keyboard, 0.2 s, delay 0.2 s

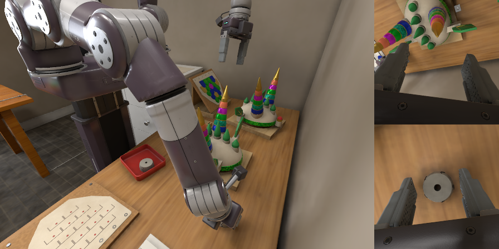R 93 457 282, 30 88 38, 79 0 -62, 57. L 155 123 645, -14 97 -22, 89 22 39, 70. Base. Camera 1251, -1 51 86, 100 3 0

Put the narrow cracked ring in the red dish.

R> f3
